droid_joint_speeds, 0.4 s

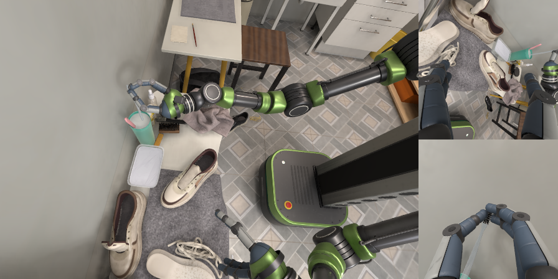R joints -10 48 55 69 -26 -12, 935 -39 943, 91 0 42, -19 -89 41, 0, tips 0 -9 145, 12 4 146, -12 9 146. L joints 30 29 109 77 -88 114, 653 329 868, 66 -34 -67, 23 -76 61, 126, tips 0 75 145, 12 -74 147, -12 -74 147. Torso joints 317. Camera 753 314 1400, -8 -44 -90, -99 -6 12

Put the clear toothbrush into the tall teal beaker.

[0.00, 0.00, -0.43, 0.91, 0.05, -1.00, 1.00, 0.000, 0.000, 0.000, 0.000, 0.000, 0.000, 0.000, 0.000, 0.000, 0.00, 0.00, 0.00, 0.00, 0.00, 0.00, 0.00, 0.000, 0.000, 0.000, 0.000, 0.000, 0.000, 0.000, 0.000, 0.000, 0.000]
